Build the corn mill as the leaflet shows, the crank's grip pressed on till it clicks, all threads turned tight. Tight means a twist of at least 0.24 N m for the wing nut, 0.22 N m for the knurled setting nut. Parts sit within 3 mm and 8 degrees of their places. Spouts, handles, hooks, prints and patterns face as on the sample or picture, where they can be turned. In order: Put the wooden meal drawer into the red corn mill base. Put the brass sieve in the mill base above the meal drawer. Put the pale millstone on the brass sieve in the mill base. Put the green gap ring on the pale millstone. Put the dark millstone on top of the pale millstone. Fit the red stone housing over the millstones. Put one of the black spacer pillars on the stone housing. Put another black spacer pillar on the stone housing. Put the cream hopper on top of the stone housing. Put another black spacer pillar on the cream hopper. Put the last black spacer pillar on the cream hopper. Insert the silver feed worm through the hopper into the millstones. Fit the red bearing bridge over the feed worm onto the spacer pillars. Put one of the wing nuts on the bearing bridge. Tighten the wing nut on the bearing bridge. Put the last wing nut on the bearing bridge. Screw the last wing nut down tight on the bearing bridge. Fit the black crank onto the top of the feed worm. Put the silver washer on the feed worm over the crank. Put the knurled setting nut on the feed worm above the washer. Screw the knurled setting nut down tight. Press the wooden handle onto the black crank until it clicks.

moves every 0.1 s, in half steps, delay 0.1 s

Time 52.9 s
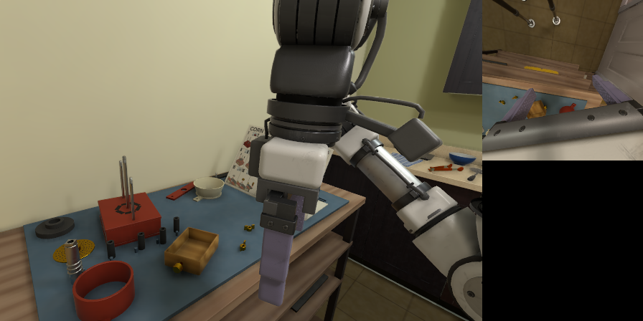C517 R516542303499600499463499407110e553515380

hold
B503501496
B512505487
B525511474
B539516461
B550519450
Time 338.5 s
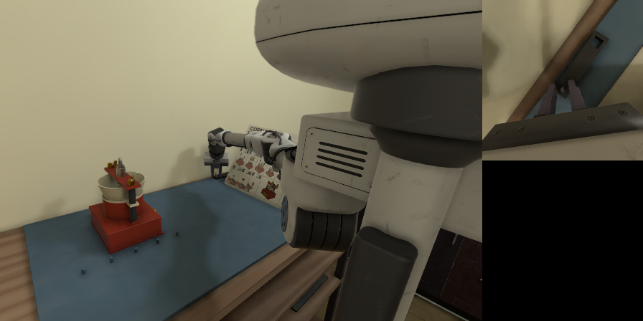C517 R479606527497591542600500506023e532544429

hold
hold
hold
hold
hold
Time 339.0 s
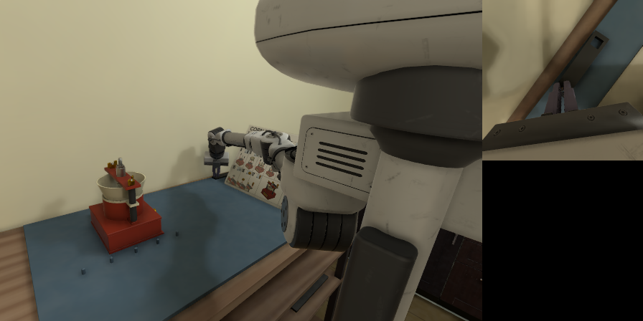C517 R478606527497591541600501506007e532544429

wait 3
R500498500
R500492500
R500486500
R500482500502500500500
R500484500
R500488500
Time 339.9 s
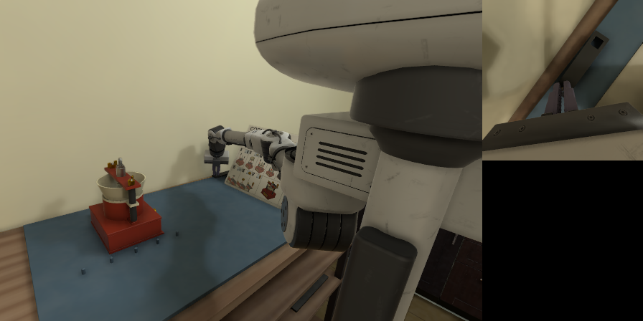C517 R479604527497591542600501506007e532543429

R500492500
hold
hold
hold
R492498490
R482496476
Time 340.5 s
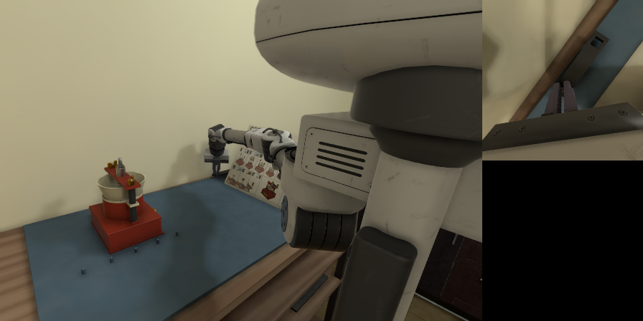C517 R478603527497591541600501506007e533542429

R470496460
R462496446
R450496432
R444494422
R442494414
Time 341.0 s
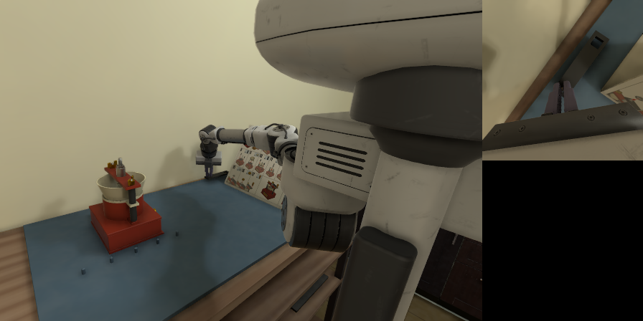C517 R468602512497591542600501506007e537537429

R448498412
R454498408
R460500406
R468500404
R476504408
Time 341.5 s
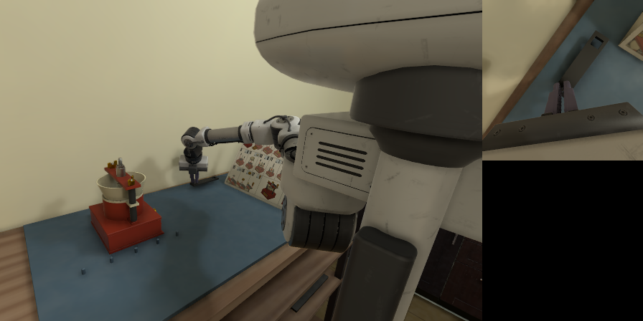C517 R457602489496591541600501506007e539530428

R484510424
R490518444
R494518468
R496514486
R498506498
